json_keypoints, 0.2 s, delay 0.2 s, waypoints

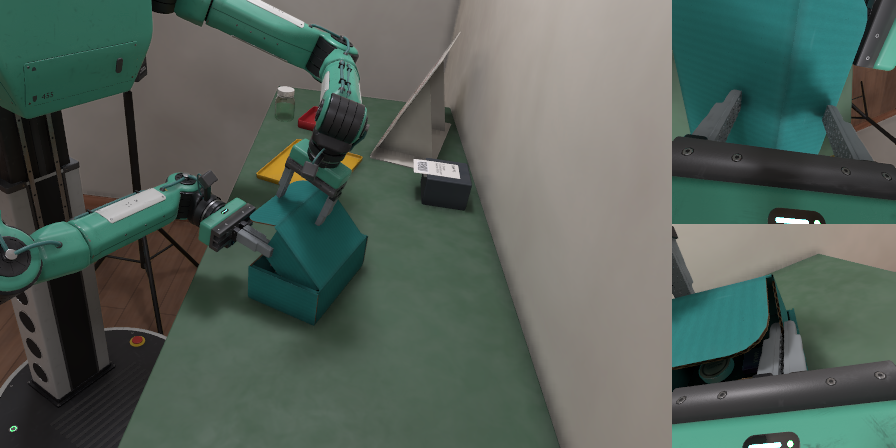R 532 59 124, 98 7 -18, 6 -100 -4, 2. L 530 163 173, -30 -2 -95, -95 -7 30, 86. Base. Camera 1031 -611 731, -40 74 -54, 84 53 11
{"right": {"points": [414.6, 51.0, 145.3, 531.7, 70.4, 124.4, 533.1, 48.4, 123.6]}, "left": {"points": [566.4, 164.8, 287.2, 480.0, 158.8, 188.7, 580.5, 166.3, 156.8]}, "base": [0.0, 0.0, 0.000]}

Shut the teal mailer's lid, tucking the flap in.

{"right": {"points": [417.3, 50.7, 146.9, 532.9, 76.7, 119.9, 534.9, 38.7, 118.8]}, "left": {"points": [565.9, 165.8, 285.2, 480.1, 158.8, 186.3, 581.0, 167.0, 154.9]}, "base": [-0.2, 0.0, 0.000]}
